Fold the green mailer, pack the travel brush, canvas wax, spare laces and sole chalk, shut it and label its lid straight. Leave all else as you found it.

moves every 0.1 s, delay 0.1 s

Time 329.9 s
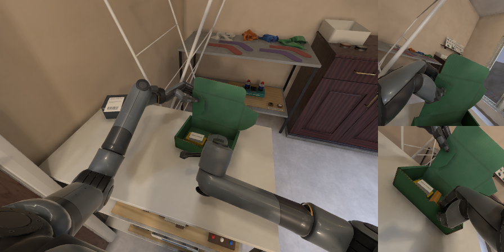C545 R523634347504599514527485595000t517545620i525559625m506557623r487553621e590602268 L509603395587540472459527413001t517458620i525439624m506442623r487443621e437609303 E517545

R500498501t500499500i500501500m500501500r500501500 L508505504502510500500t500501500i500499500m500499500r500499500
Ri500501500r500502500 L506504504503510501500i500499500m500499500r500498500
R500499500t499499499i500501499m500502499r500503500 L502501502503508501500t499502500i500499500m500498500r500497500
R500495499t500501499i500499499m500500499r500501500 L498498501503505501500t499502500i500499500m500497500r500497500
R500481498t499498500i500501500m500503500r500503500e501494505 L496498500504504501500t499507500i500495499m500493500r499493500
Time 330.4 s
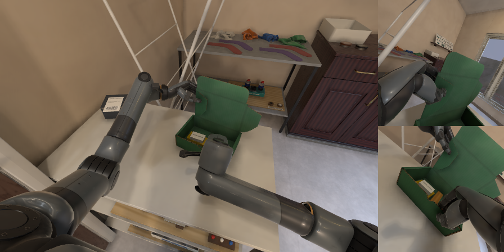C545 R523632346504599513527486595002t517542620i525562625m506558623r487556621e589602267 L510604395582542461447531421008t517462621i525435625m506440623r486441621e440603309 E517545

R503468496501501500500t500496501i500502500m500504501r500504500e504491507 L496497501504505500500t499518502i501489500m500488501r499485500
R518468492504502498500t499485502i501509500m500510501r499514500 L495497501505505500500t500527501i502482499m500484501r498482500
R534476488507503497500t500480503i501513500m500514501r498518500 L494497502506504500500t501533500i502479499m500481501r499485500
R542482485509504497500t500476503i502516500m500518501r498521500 L495496502506504501500t501531498i501487500m500484500r499485500
R545485485509505497500t500478502i502517500m500519501e532492471 L493495502506504501500t500510500i500495500m500490500
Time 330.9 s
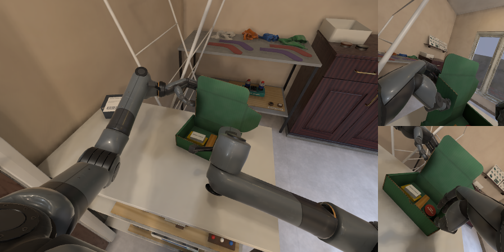C545 R535617342508597522530476592035t517523623i526575625m506573624r485574621e599598262 L508602396578547458440538430066t517498622i527412624m506417624r484419621e441598313 E517545

R546485487509505497500t500484501m500514500r499513500e532489469 L481495508t500497501i500501501
R545485490509505496500t500490500e530488469 L468494513t500494501i500504500m500504500r500504499
R542484499509505496500e524486475 L462495511501499503500t500491501i499509500m500510500r501511499
R540482510508504497500 L463497504503497507500t500489500i499512500m500512500r501512500
R536482522506504497500r500501500 L473503494504495512500t500487500i499512500m500512500r501512500
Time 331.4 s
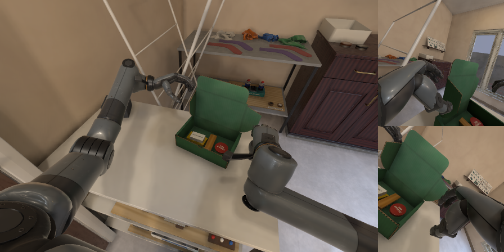C545 R559608340516591537536459584064t517507624i527587625m506587624r484587621e614591247 L492600400576553461438538431054t517492623i527420624m506422624r485423621e435593316 E517545

R531483531504503498500 L484508484505494514500t500488500i499512500m500511500r501506500
R528483536504503498500e503488511 L491510480505494515500t500489500i500505500m500505500r500505500
R527484538504503498500e501488514 L493510479505494515500t500490500i500504500m500504500r500504500
R526483538504503498500e499490515 L494510479505494515500t500498500i500502500
R524484535504502498500e498491514 L493510479505494515500t501489498i499509498m500506499
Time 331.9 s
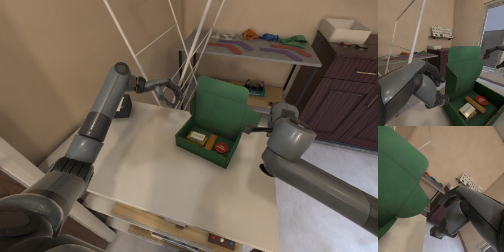C545 R575599360522588543539452579065t517506624i527587625m506587624r484587621e615585253 L485605391561575475437527427028t517476623i526431625m506432624r486432621e422602303 E517545

R514490521 L493510479505494515500t500498500i500502500m500501500
R504497507 L493510479506494515500t500492498i500504499m500502499
L493510478506494515500t501484495i499508498m500504498
L495510478505494515500t499501501i500500501m500500501r500502500
L508514476507495514500t500504502i500497501m500499501
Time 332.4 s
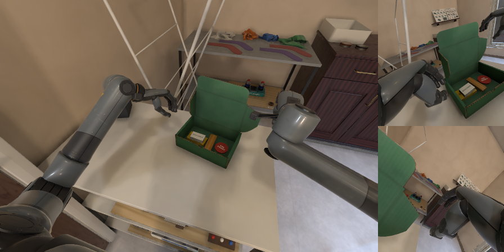C545 R579596365523587544539450577065t517506624i527587625m506587624r484587621e615584255 L481611380539592490440517422008t518463620i525440623m506437623r486433621e412605291 E517545

L523517472508496512500t500499500i500500501m500501500
L530518470509496510500t500503501i500498500m500499500
L531518470510496510500
L529518470510496510500
L528519472509497510500t500500501i500502501m500502501r500503500
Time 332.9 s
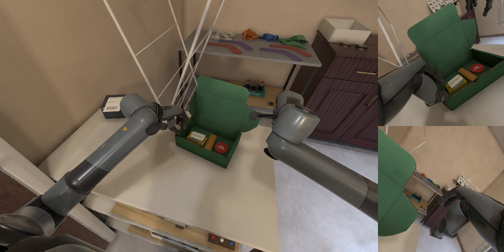C545 R579596365523587544539450577065t517506624i527587625m506587624r484587621e614584255 L495621365519598509443519420019t517471623i525435624m506435624r486434621e413611281 E517545

L519520481506498507500t500497499i500501500m500501500
L511522491503499504500t501486496i499507498m500504499r500503500
R499500501 L504523497t500498500i500502500m500501500
R500500500 L501520500t501490497i499507498m500504499
L500512501t499506502i500498501m500501500
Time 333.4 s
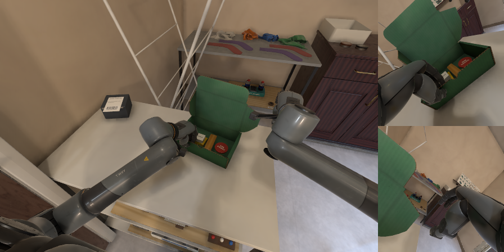C545 R579596365523587544539450577065t517506624i527587625m506587624r484587621e614584255 L500632359512598515443519420008t517464622i525440624m506438624r486438621e416615276 E517545

Lt500497499i500502499m500502499
R500500500 Lt499507503i500496502m500499501
Lt500502502i500500501m500501501r500503500
Lt500500501i500502501m500503501r500505500
Lt500495500i499506500m500505500
Lt500494500i499506500m500505500r500505500
